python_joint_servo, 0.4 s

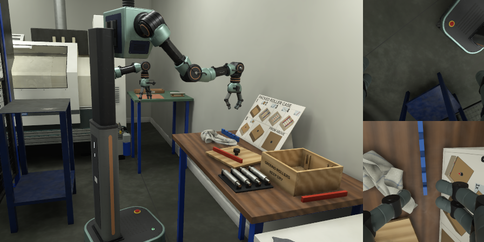R joints 37 7 64 6 -100 11, 599 -297 200, 0 0 -100, 97 -25 0, 30, tips 0 -25 145, 12 23 146, -12 23 147. L joints -21 25 128 24 -104 52, 300 301 177, 0 -1 -100, -81 -59 0, 126, tips 0 75 145, 12 -74 147, -12 -74 147. Torso joints 945. Base. Camera -614 -1512 525, 55 80 -24, 83 -56 3
right.servo_j([0.639, 0.127, 1.110, 0.109, -1.751, 0.200])
right.gripper.move(0.030)
right.move_thumb(0.000, -0.025, 0.145)
right.move_index(0.012, 0.023, 0.146)
right.move_middle(-0.012, 0.023, 0.147)
left.servo_j([-0.361, 0.433, 2.233, 0.421, -1.815, 0.900])
left.gripper.move(0.126)
left.move_thumb(0.000, 0.075, 0.145)
left.move_index(0.012, -0.074, 0.147)
left.move_middle(-0.012, -0.074, 0.147)
torso.move(0.945)
base.move(0.000, 0.000, 0.000)

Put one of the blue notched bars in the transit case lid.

right.servo_j([0.638, 0.126, 1.113, 0.107, -1.752, 0.200])
right.gripper.move(0.031)
right.move_index(0.012, 0.023, 0.147)
left.servo_j([-0.363, 0.439, 2.233, 0.427, -1.811, 0.903])
